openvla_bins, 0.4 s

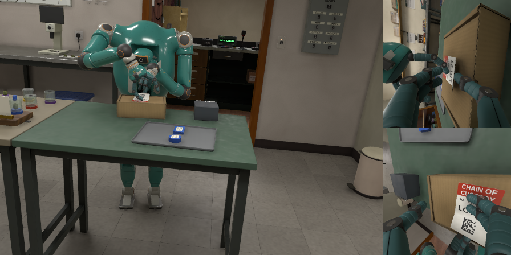R -215 -172 1711, 45 83 32, -88 47 3, 76, tips 0 -48 145, 12 44 146, -12 45 146. L -257 -191 1778, -15 62 -77, -10 76 64, 21, tips 0 21 146, 12 -17 147, -12 -17 147. Base. Camera 1334, 7 -95 -32

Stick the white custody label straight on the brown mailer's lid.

128 128 128 128 128 128 182 128 128 128 128 129 128 128 129 128 128 127 129 128 129 128 12 128 127 128 128 128 128 128 128 128 128 128 128
